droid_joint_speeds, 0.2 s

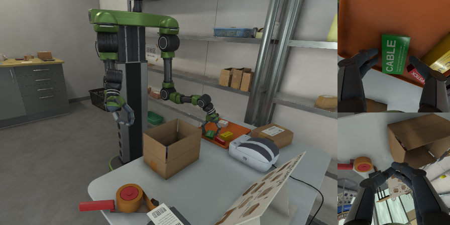R joints 13 4 134 -11 -106 -105, 509 -273 257, 45 38 -81, -20 92 33, 0, tips 0 -4 144, 12 3 146, -12 6 146. L joints 11 -3 105 -16 -65 -155, 491 328 33, 0 0 -100, 83 56 0, 68, tips 0 43 146, 12 -42 147, -12 -42 146. Torso joints 558. Base. Camera 1298 -577 666, -76 52 -39, 55 84 4

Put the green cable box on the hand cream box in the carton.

[0.00, 0.00, 0.00, 0.00, 0.00, 0.00, 1.00, 0.000, 0.000, 0.000, 0.000, 0.000, 0.000, 0.000, 0.000, 0.000, 0.00, 0.00, -0.02, 0.00, 0.02, 0.00, 0.46, 0.000, 0.000, 0.000, 0.000, 0.000, 0.000, 0.000, 0.000, 0.000, 0.000, 0.000, 0.000, 0.00]
